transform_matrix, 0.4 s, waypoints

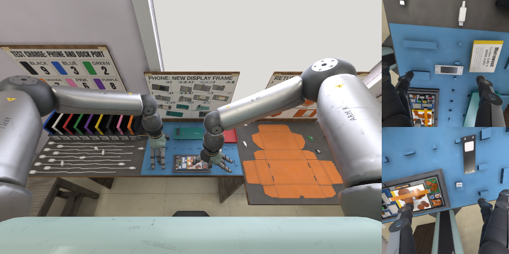R 397 -90 40, -1 -4 -100, -14 -99 4, 126, tips 0 -75 145, 23 102 130, 0 74 147, -23 97 134. L 478 152 43, 0 1 -100, 100 -1 0, 126, tips 0 74 145, 23 -102 129, 0 -72 147, -23 -102 129. Base. Head 0 54. Camera 129 0 721, 59 0 -81, 0 -100 0
right matrix: 0.990 -0.141 -0.007 0.397 -0.142 -0.989 -0.038 -0.090 -0.002 0.039 -0.999 0.040; gripper: 0.126; thumb: 0.000 -0.075 0.145; index: 0.023 0.102 0.130; middle: 0.000 0.074 0.147; ring: -0.023 0.097 0.134
left matrix: 0.009 1.000 0.005 0.478 1.000 -0.009 0.011 0.152 0.011 0.005 -1.000 0.043; gripper: 0.126; thumb: 0.000 0.074 0.145; index: 0.023 -0.102 0.129; middle: 0.000 -0.072 0.147; ring: -0.023 -0.102 0.129
base: 0.000 0.000 0.000
head: -0.001 0.941

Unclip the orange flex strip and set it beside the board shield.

right index: 0.023 0.103 0.129; ring: -0.023 0.101 0.131
left matrix: 0.017 1.000 0.004 0.476 1.000 -0.017 0.011 0.148 0.011 0.004 -1.000 0.052; gripper: 0.100; thumb: 0.000 0.060 0.145; index: 0.023 -0.103 0.129; middle: 0.000 -0.056 0.147; ring: -0.023 -0.103 0.129
head: 0.002 0.941
